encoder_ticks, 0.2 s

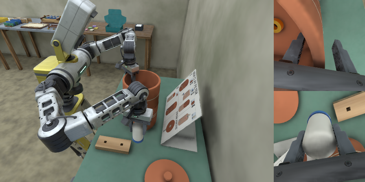R joints 103 56 -89 97 98 -100 -37, 455 -283 1028, 1 -1 -100, -98 18 -1, 47. L joints 109 22 -87 104 -70 95 -53, 369 34 1064, 0 0 -100, -69 72 -1, 50. Torso joints 390. Base. Camera 505 -735 1585, -10 79 -60, 99 13 1
3216,2682,1032,3155,3159,913,1622,47,3292,2302,1060,3237,1248,3133,1450,50,390,0,0,2048

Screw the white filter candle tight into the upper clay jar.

3264,2638,1071,3145,3188,858,1617,42,3299,2293,1066,3218,1257,3145,1443,50,390,0,0,2048
